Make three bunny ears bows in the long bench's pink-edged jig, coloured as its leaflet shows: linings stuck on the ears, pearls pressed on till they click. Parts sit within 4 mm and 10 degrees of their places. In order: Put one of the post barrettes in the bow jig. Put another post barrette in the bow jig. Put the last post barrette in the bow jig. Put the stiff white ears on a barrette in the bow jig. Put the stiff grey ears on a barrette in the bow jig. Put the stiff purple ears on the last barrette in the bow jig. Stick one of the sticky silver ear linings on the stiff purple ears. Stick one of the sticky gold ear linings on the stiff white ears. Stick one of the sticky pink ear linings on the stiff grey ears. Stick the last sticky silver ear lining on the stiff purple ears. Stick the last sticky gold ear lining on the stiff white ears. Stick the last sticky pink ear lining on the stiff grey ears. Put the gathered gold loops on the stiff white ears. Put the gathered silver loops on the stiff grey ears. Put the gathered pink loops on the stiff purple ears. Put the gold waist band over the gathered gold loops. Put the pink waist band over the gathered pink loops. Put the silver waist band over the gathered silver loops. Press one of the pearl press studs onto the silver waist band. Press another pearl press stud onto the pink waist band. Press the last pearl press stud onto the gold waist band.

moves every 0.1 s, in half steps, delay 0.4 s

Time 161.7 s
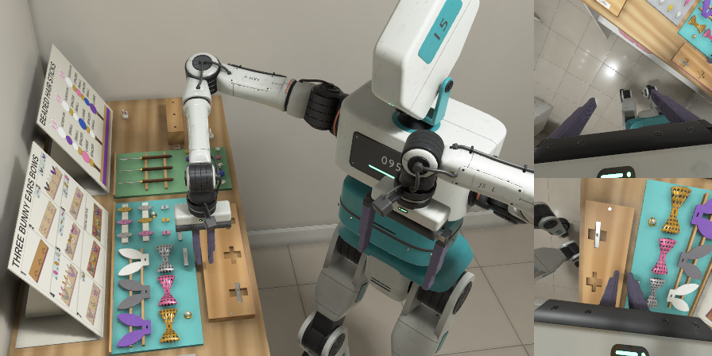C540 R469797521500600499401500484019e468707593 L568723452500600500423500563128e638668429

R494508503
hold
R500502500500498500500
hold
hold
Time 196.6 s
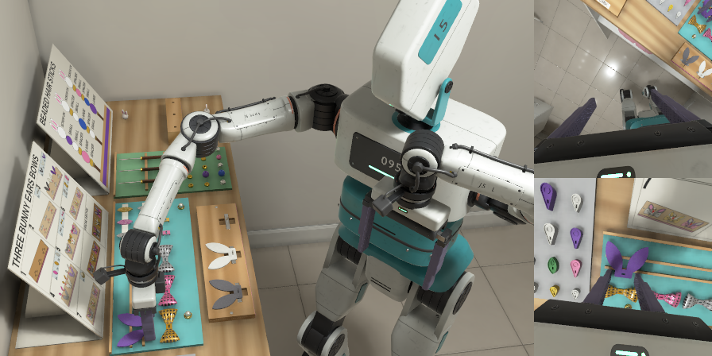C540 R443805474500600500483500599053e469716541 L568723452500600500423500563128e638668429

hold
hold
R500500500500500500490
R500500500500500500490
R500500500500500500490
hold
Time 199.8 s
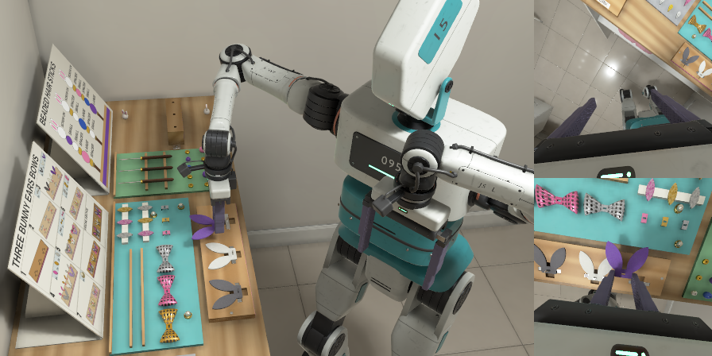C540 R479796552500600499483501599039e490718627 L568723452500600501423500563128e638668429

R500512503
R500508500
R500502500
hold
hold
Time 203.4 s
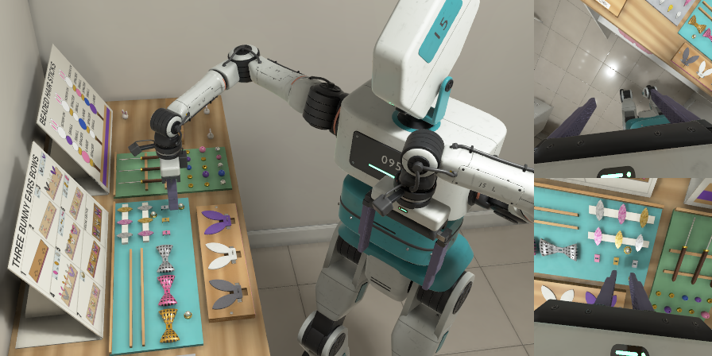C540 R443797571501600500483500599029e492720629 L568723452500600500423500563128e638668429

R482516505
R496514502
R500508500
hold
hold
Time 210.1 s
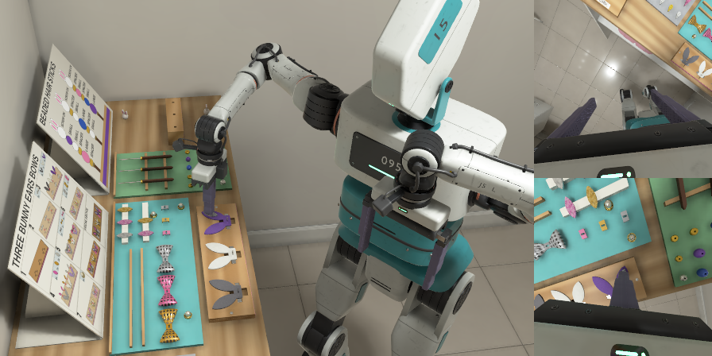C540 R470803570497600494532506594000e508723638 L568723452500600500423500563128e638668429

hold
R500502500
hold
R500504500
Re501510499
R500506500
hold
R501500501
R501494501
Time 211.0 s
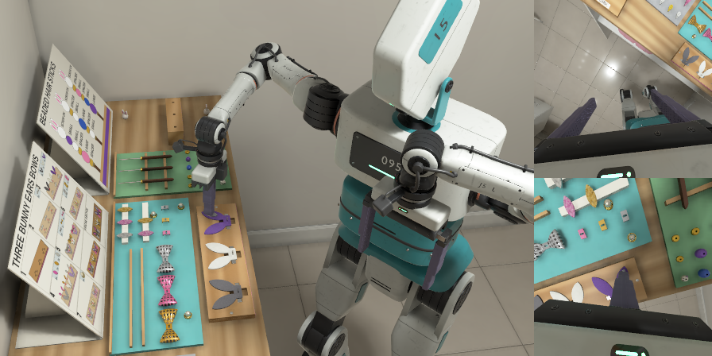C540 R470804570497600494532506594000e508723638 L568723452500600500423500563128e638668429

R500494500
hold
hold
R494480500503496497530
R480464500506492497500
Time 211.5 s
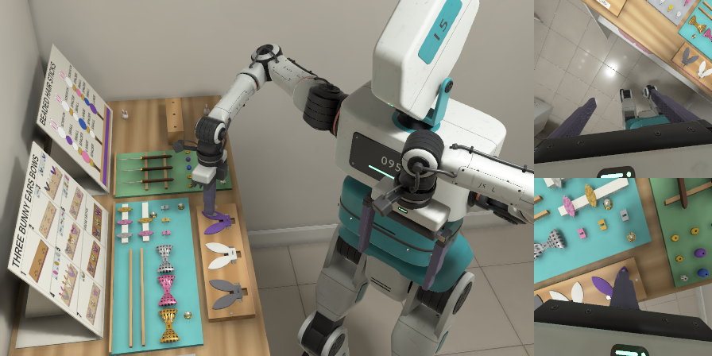C540 R471803570498600494532506594000e509724639 L567723452500600500423500563128e638668429

R448470500507486498500
R415486502507478498500
R400496504504476498500
R397498504503476500500e445488462
R397498504501476501500e448492459
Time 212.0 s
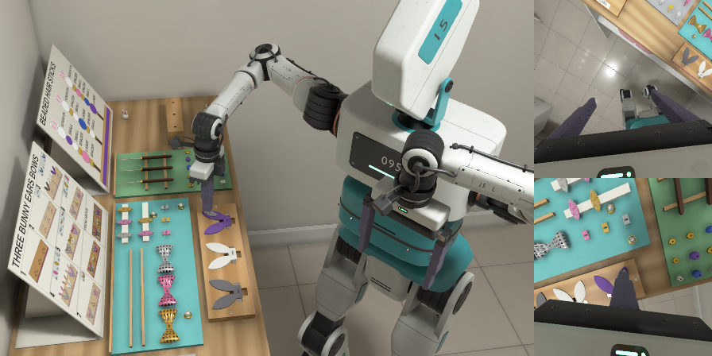C540 R469799570499600496529504595000e506723638 L568723452500600500423500563128e638668429

R395500502500476503500
R395502502500476503500
R398502505501476501500
R407500505500478503500
R418504502500480503500
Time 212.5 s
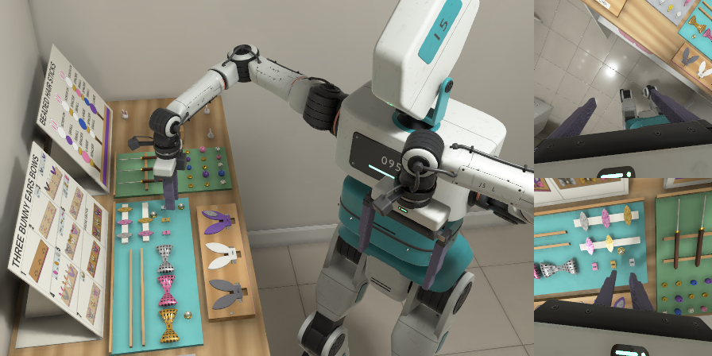C540 R443797571501600500508500600030e491719627 L568723452500600500423500563128e638668429

R442512503500486503500
R465516502
R483516503501498501500
R496512502
R500508500
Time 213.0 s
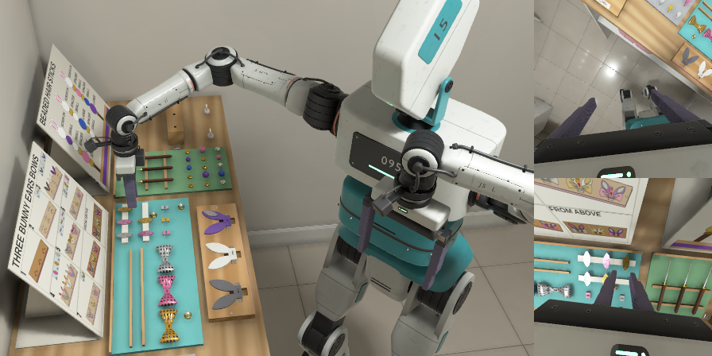C540 R415797571501600500485500599030e476713610 L568723452500600500423500563128e638668429

R500502500499500501500
hold
R500500500
R500502500
R503510500
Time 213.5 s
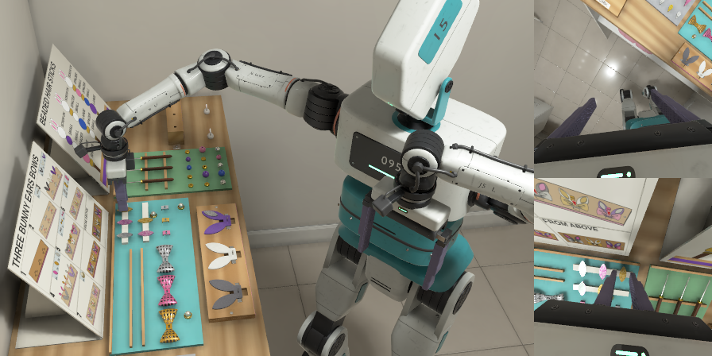C540 R412801572500600500483500599030e474713608 L568723452500600500423500563128e638668429

R504520501
R503522500
R500516500
R500508500
hold
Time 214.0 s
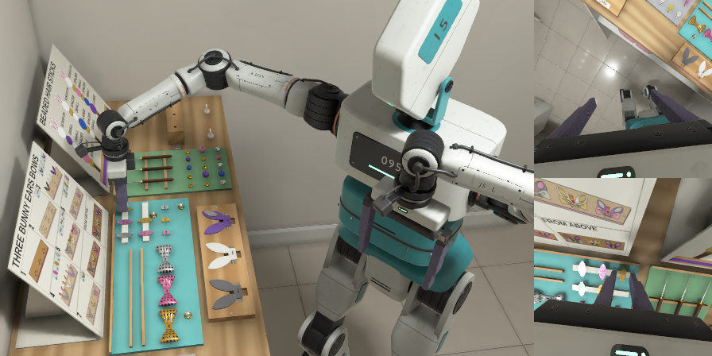C540 R412801572500600500483500599030e474713608 L568723452500600500423500563128e638668429

hold
R500500500500500500470
hold
hold
hold
hold
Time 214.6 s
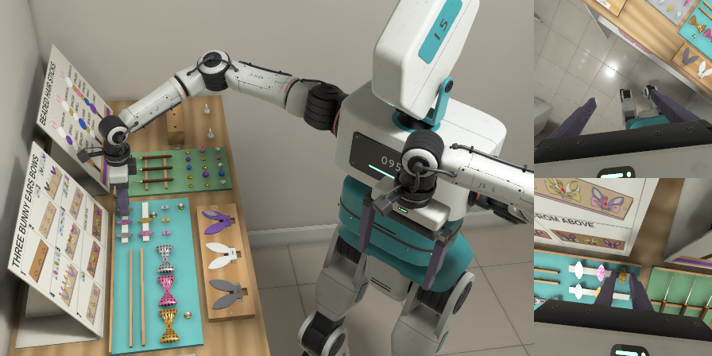C540 R412805572500600500483500599030e474713607 L568723452500600500423500563128e638668429

hold
R501478499500498500500
R510458493500496500500
R538460472500490500500
R567476453501486499500
R581488442501484499500
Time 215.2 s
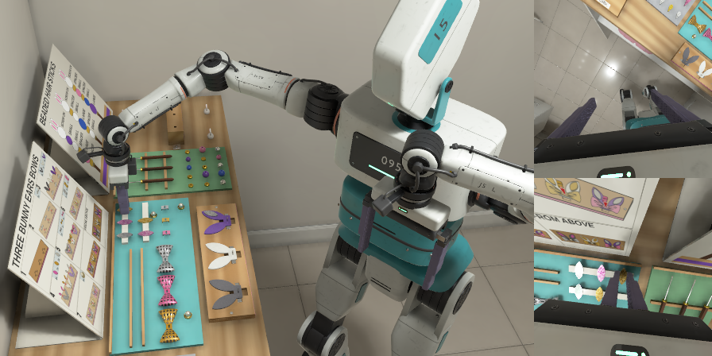C540 R412805572500600500483500599017e474713607 L568723452500600500423500563128e638668429

R585496440499482499500
R588502440499482499500
R586502439500482497500
R586500439500484497500
R586500439499484499500
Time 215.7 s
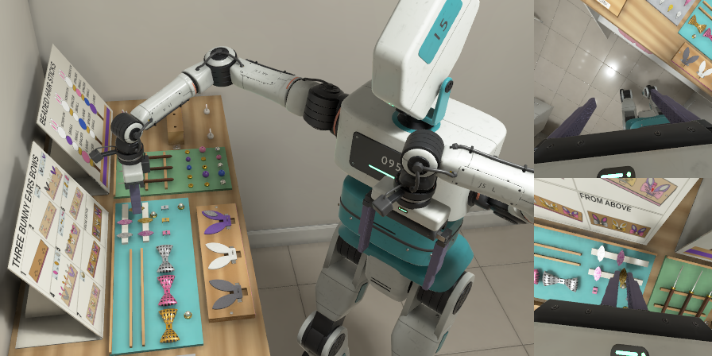C540 R425797563499600500473499596017e478713614 L568723452500600500423500563128e638668429

R588500437499482499500
R588500437500482497500
R586500439500482497500e475486460 Le500500500
R585500440499484499500e475482451
R578502445499484499500
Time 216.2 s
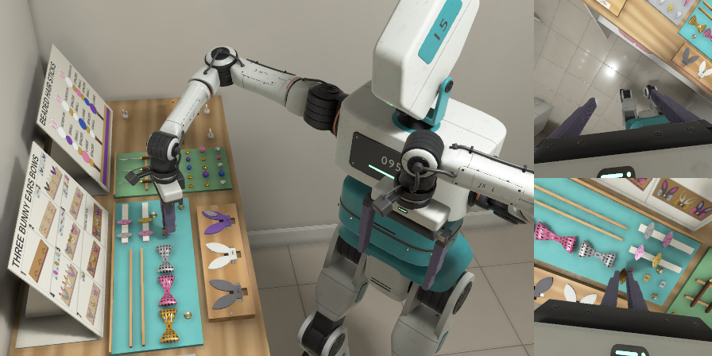C540 R448797546499600500458500591017e478714613 L568723452500600500423500563128e638668429

R570508450499486499500
R547514465499490499500
R526520481
R513520493500498500500
R503514497
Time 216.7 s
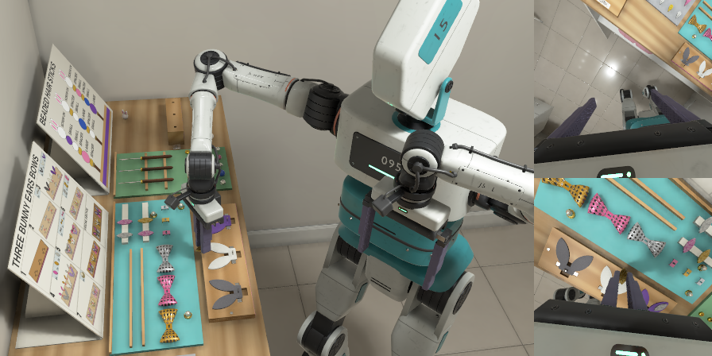C540 R474797528500600500442500581017e470710599 L568723452500600500423500563128e638668429

hold
hold
hold
R499508501
R499514501
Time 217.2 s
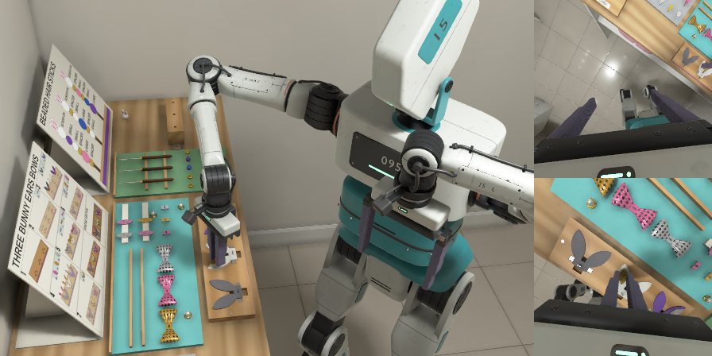C540 R479802524500600500439500579017e468710594 L568723452500600500423500563128e638668429

R499512501
R500506500
hold
R500502500500502500510
R500502500500502500508
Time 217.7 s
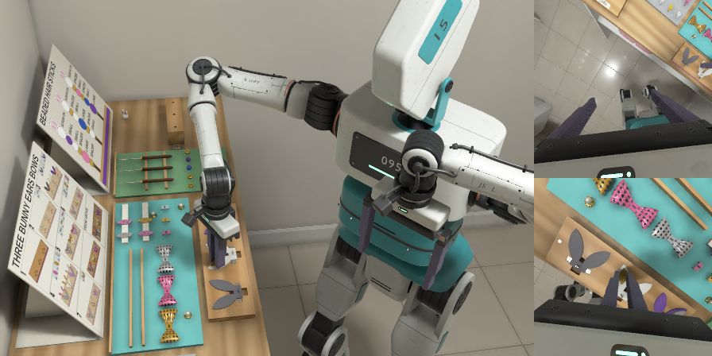C540 R479804524500600500439500579017e468710594 L568723452500600500423500563128e638668429

hold
hold
R500498500
R500494500
R500492500499500499500
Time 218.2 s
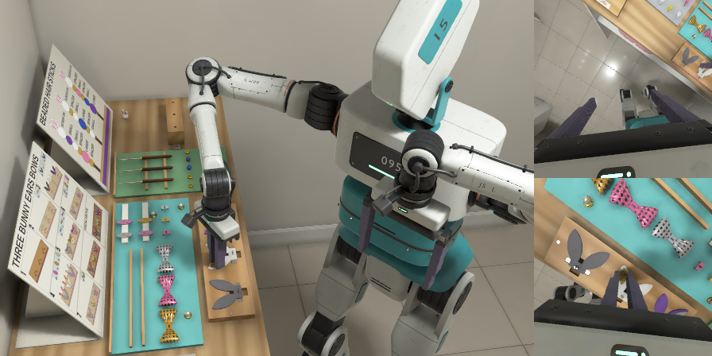C540 R479804524500600500440500580026e468711594 L568723452500600500423500563128e638668429

R500494500494500494500
R500496500490500493500
hold
R500498500497500497500
hold
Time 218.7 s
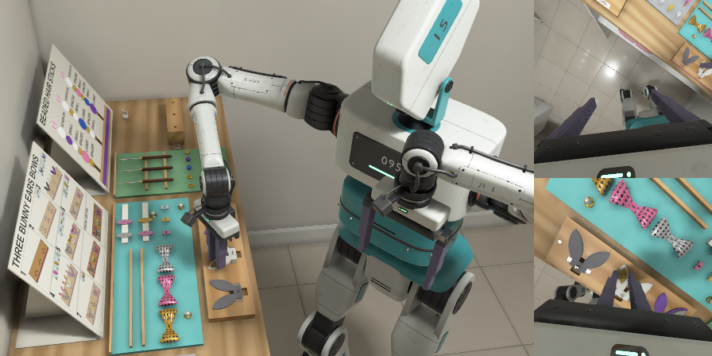C540 R479803524501600499440501580025e468711594 L568723452500600500423500563128e638668429

R499500499500500500475
hold
hold
hold
hold
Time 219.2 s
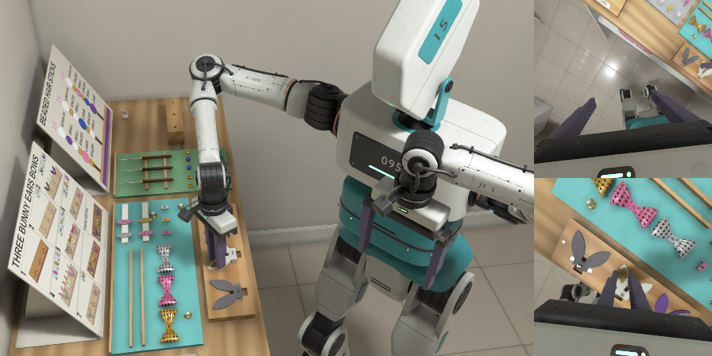C540 R479803524504600495440507580025e470711599 L568723452500600500423500563128e638668429

hold
hold
R500502500
R500504500
R500504500
R500504500
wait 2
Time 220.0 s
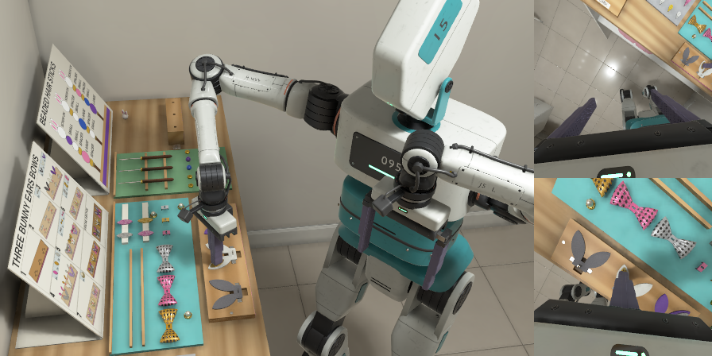C540 R479803524504600495440506580000e470711598 L568723452500600500423500563128e638668429

R500502500
hold
R500504500
hold
R501506501
hold
R501500501
R501494501
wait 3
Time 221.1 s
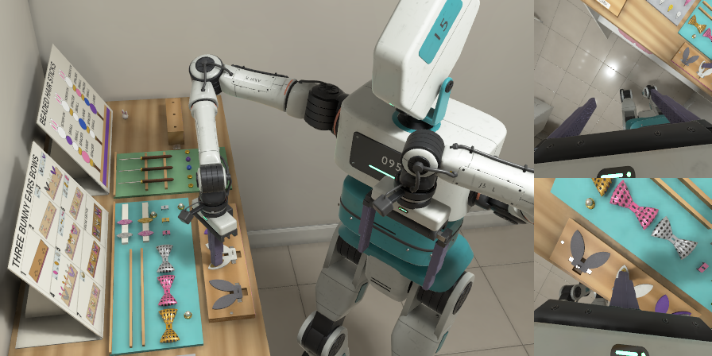C540 R479804524503600495440506580000e470711598 L568723452500600500423500563128e638668429

R493480502503502503530
R485464507506506503500
R458470521507514504500
R430484536507522504500
R415494543503524503500
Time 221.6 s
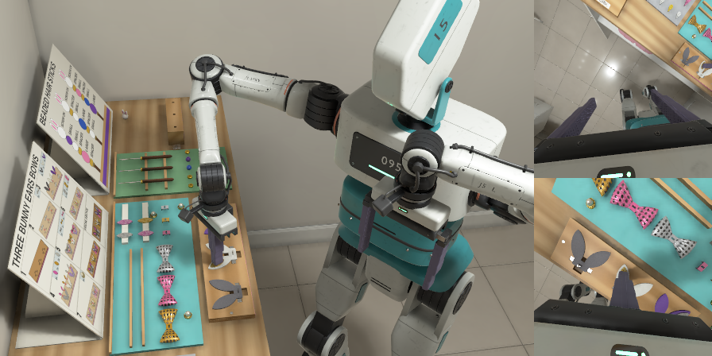C540 R479803524504600495440506580000e470711599 L568723452500600500423500563128e638668429

R412500546501524501500
R412500546501524501500
R410500544501524501500
R412500543500524500500
R413500544500524500500
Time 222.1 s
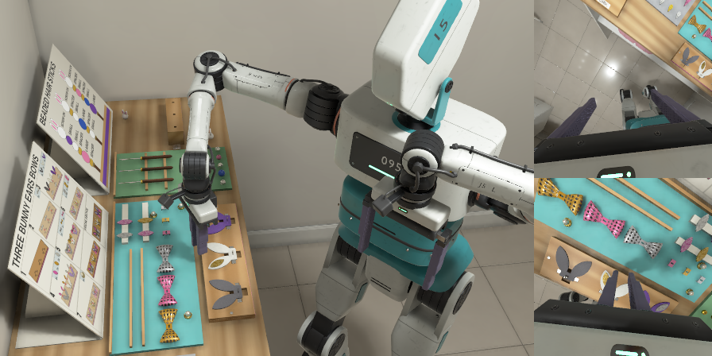C540 R465797531500600499452501588030e472711604 L568723452500600500423500563128e638668429

R423502540501522501500
R433504533501518501500
R454510522500512503500e494492492 Le500500500
R473516513500506503500
R487514505
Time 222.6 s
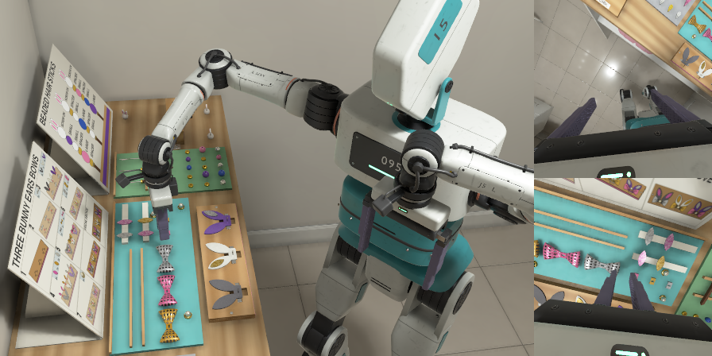C540 R439797545501600500476501597030e475713608 L568723452500600500423500563128e638668429

R499514501
hold
hold
R500500500
hold
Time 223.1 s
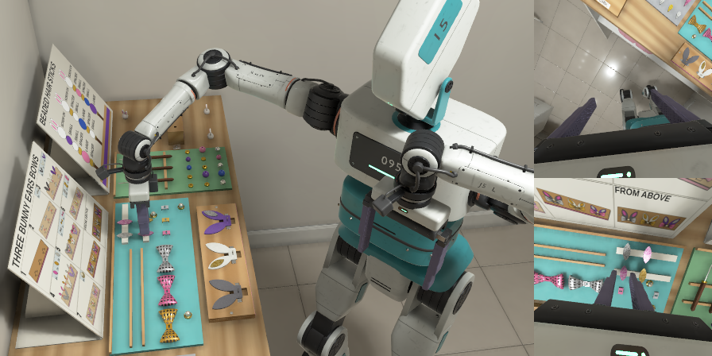C540 R430800549500600500484500599030e474712607 L568723452500600500423500563128e638668429

R500502500
R501510501
R500520503500498500500
R500522503
R500516500
R500508500
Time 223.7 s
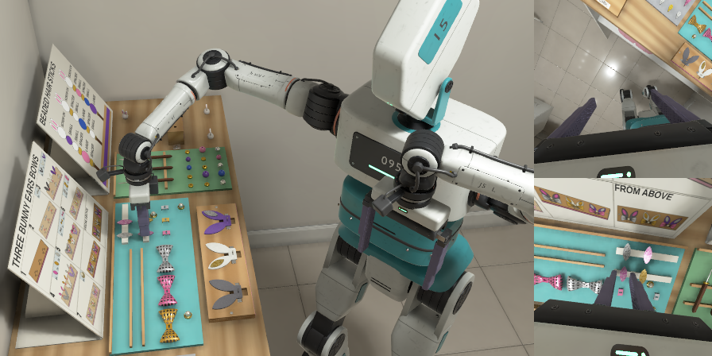C540 R430801549500600500484500599030e474712607 L568723452500600500423500563128e638668429

hold
hold
R500500500500500500470
hold
hold
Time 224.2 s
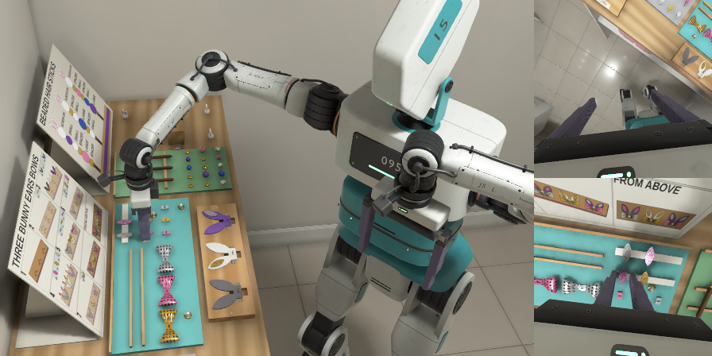C540 R430805550500600500483500599030e473712606 L568723452500600500423500563128e638668429

hold
hold
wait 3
R501480499500502500500
R508462494500504500500
R532462472500510500500
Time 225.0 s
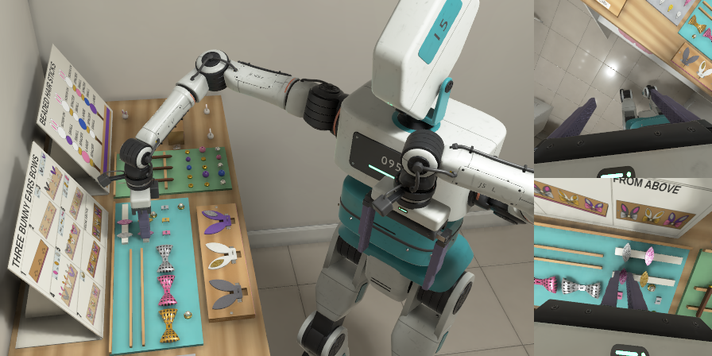C540 R430805550500600500483500599017e473712606 L568723452500600500423500563128e638668429

R558472451500518500500
R572486442501520499500
R576496437501520499500
R579500435499522499500
R579500435499522499500
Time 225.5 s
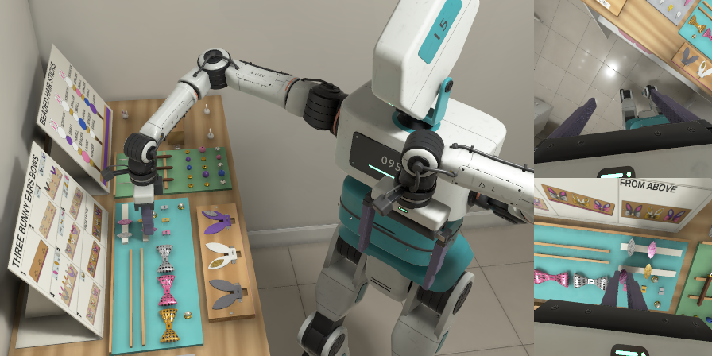C540 R435798546499600500489500599017e474712607 L568723452500600500423500563128e638668429

R579500437499520499500e482484452
R579500437499520499500e480482445
R579498435499522499500
R578502436500522497500
R569504442500520500500
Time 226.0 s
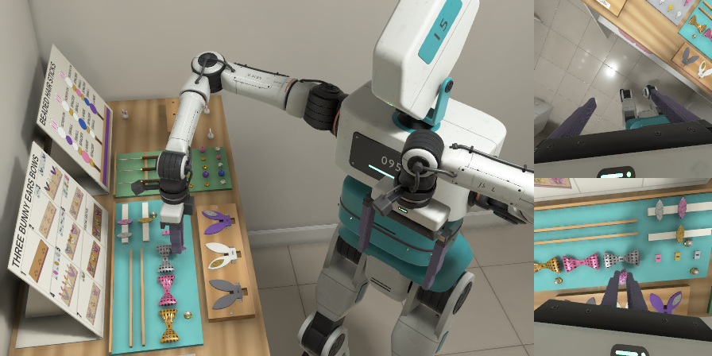C540 R458797526499600500511500599017e469709598 L568723452500600500423500563128e638668429

R560506452500516500500
R542514468499510499500
R522520483499506499500
R508520494
R501514499
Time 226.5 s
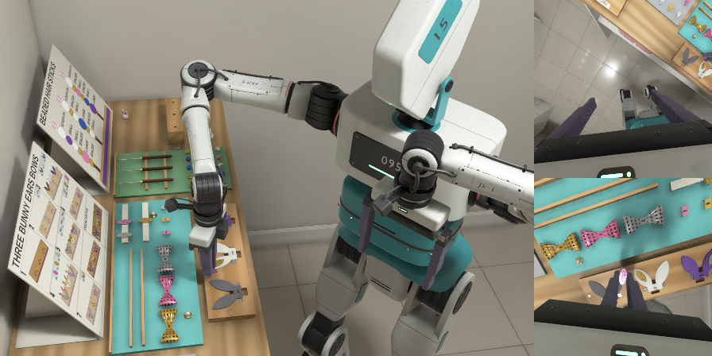C540 R477798511499600501528500596017e465707583 L568723452500600500423500563128e638668429

hold
hold
hold
R500506500
R500512500500502500500
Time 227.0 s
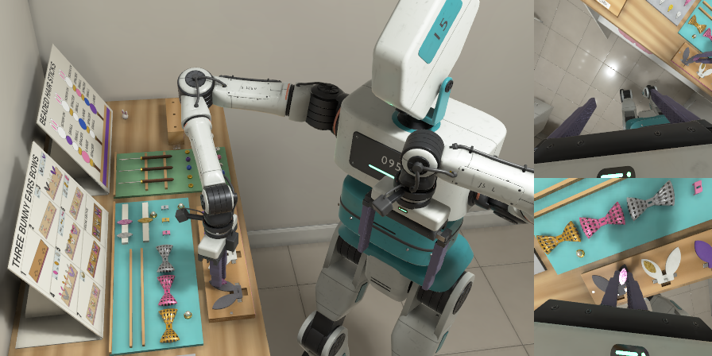C540 R481802508500600500532500595017e464708576 L568723452500600500423500563128e638668429

R500512500
R500506500
R500504500
R500502500500500500510
R500500500500500500508
hold
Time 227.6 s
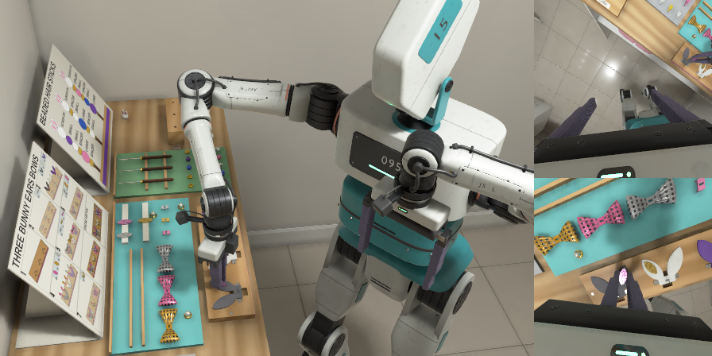C540 R481804508500600500532500595017e464709576 L568723452500600500423500563128e638668429

hold
hold
R500496500
R500492500
R500492500493500502500
